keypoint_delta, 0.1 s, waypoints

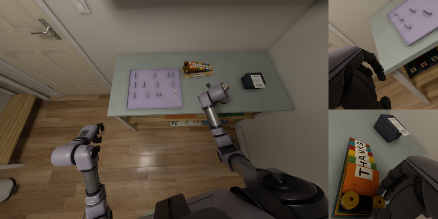R 372 703 339, 0 100 0, 94 0 35, 21, tips 15 27 124, 22 65 126, 5 63 124, -12 43 56, -28 40 50. L -359 638 95, 0 100 0, 15 0 -99, 15, tips 15 -25 109, 23 -67 109, 5 -43 74, -11 -40 66, -27 -38 59. Base. Head -17 69. Camera 784, 0 93 36, 100 0 0

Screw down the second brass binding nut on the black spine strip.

R501495500498499482500499518t500495500i501506500m500506500r500499504l500499504 L500500501501501495500501504t500500500i501500500m500500500r500500500l500500500 B500500500 E501500
